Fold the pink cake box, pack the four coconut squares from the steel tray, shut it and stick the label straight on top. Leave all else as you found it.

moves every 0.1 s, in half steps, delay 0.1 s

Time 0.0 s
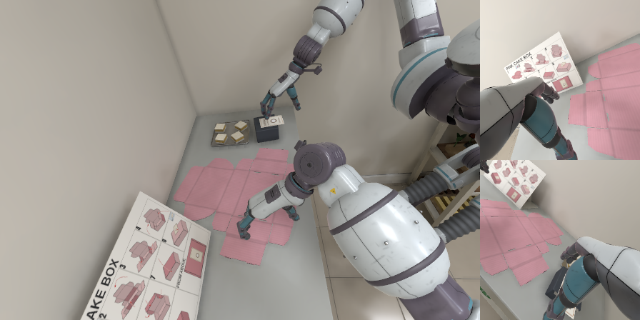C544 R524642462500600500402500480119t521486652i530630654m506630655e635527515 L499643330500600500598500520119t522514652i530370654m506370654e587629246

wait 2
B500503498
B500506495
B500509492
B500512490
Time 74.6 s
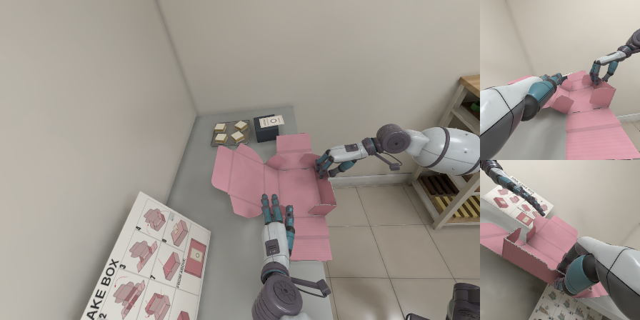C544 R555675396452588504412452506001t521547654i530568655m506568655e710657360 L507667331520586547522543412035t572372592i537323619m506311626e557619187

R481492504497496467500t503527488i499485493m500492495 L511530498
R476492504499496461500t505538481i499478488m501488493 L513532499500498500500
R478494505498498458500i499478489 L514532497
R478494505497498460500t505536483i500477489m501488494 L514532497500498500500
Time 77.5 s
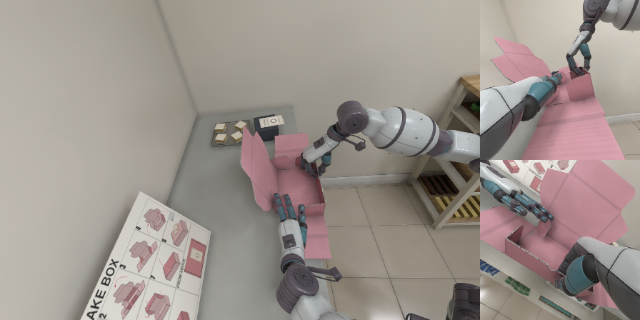C544 R547673397508600499400508504000t520550653i526566654m506567654e674650377 L519687343519585549524544413037t572372592i538323620m506305620e564630197

L549522517m500506508
L525520521496502502500m500506507
L499518523494502506500
L479522518494504513500t499499500m497509510
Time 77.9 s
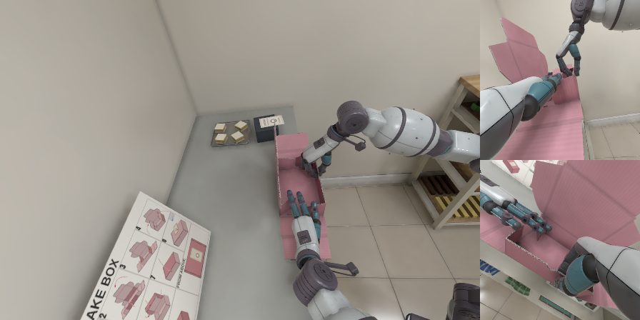C544 R548673397508600499400508504000t520550653i526567654m506567654e674650377 L529689347518585549523545414037t572372592i538323620m508306621e566632197

L473526509494504520500t499500501
L480524501493502515500t499500502m495507509
Rt505535483i502476489 Lm495508509
Lm494508509
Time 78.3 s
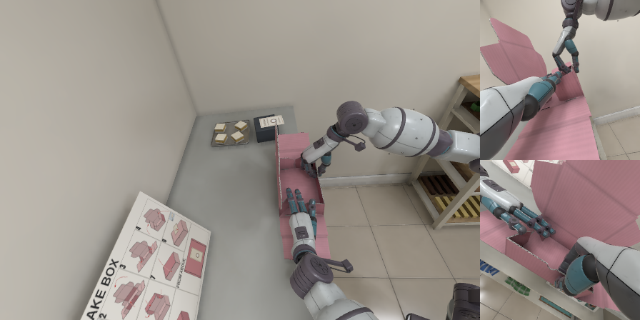C544 R547673397508600499400508504000t521550652i526567654m506567654e674650377 L525691351508587549515547413034t574371588i538323620m509309624e565633201

Lt497501504m494508509
Rt503535483i498478489 Lt497502505m493508508
R497502501
Lt497502506m494508509
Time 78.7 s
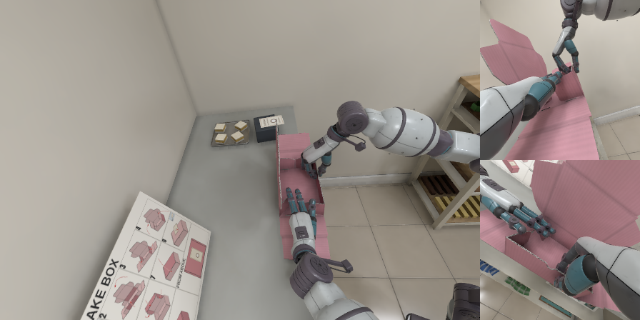C544 R548674397508600500400508504000t522550653i532567654m506567654e674650377 L525691351508587549514548413034t574371588i538323620m508310625e565633201

Ri496479490 Lt497502506m494507508
Lt497502506m494507508
R497502501500500500500 Lt498502506
Lt497502506
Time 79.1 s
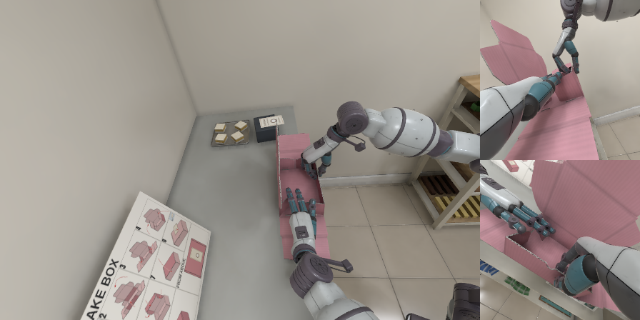C544 R548674397508600500400508504000t523550653i532567654m506567654e674650377 L525691351508587549514548413034t573371590i538323620m507310626e565633201

Lt496502506
Lt497503507m494507507
Rt502532485i497481491m500489494 Lt496503507
Rt501515495i498491497m500495498 Lt497503507
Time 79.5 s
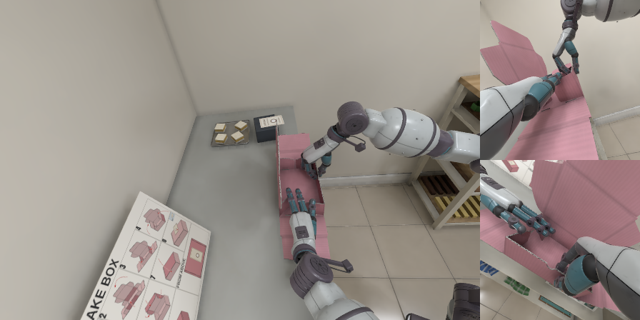C544 R548674397508600500400508504000t523550653i532567654m506567654e674650377 L525690351508587549514548413034t573371591i538323620m506311627e565633201

Rt500499500i499500500m501500500 Lt499504506m494505506
Ri499501500m501501500 Lt498504506m495505505
Lt498504507
Rt500500499i501501500m500501500 Lt497503507
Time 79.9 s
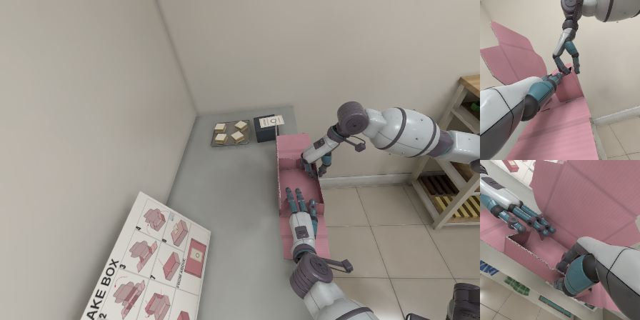C544 R547674397508600500400508504000t523547653i532569655m506568654e674650377 L525690351508587549514548413035t572372591i538323620m506311626e565633201

Rt500499500i501501500m500502500 Lt500504506
Rt500494500i500506500m500506500 Lt497503506m496504505
Rt499490500i499510499m500511500
Rt499491500i497511499 Lm496505505
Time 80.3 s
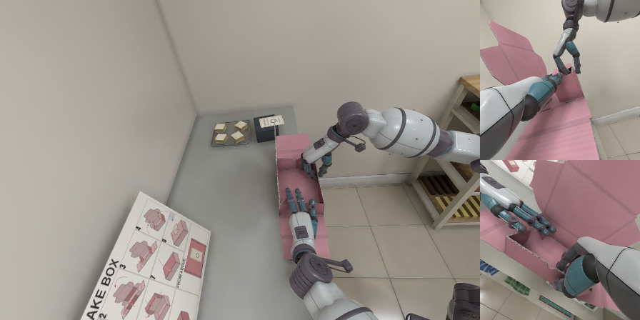C544 R548674397508600500400508504008t523544653i533572655m506572654e674650377 L525690351509587549515548413035t573372591i538323620m505310626e565633201

Ri498505500m500505500 Lm496505505
hold
Rt500498500i499500501m500501500
R497484501t500495500i499504500m500504500 Lt497503507m497504505
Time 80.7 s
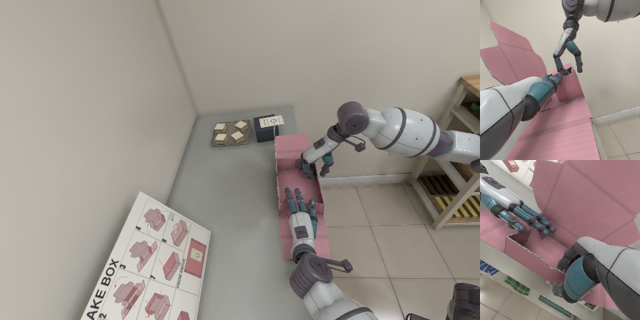C544 R548674397508600500400508504022t522537653i530580654m506579654e674650377 L525690351509587549515548413035t573372591i538323620m505311626e565633201

R498458499t500493500i500506500m500507500
R497446501
R499450502t500499500i500501500m500501500 Lm498505505
R505462515501500510500t500498500i500502500m500502500 Lm498504504
